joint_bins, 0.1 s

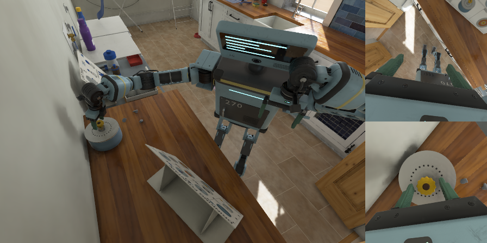R joints 95 61 -49 57 -123 103 -121, 527 -650 138, 7 -20 -98, -95 -31 -1, 64. L joints 148 38 -83 113 132 -104 83, 320 147 345, 0 0 -100, 0 -100 0, 110. Torso joints 461. Base. Camera 918 54 868, -60 -31 -73, -46 89 -1

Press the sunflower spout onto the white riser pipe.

135 129 128 129 127 135 126 148 128 128 128 128 128 128 128 255 128 128 128 128
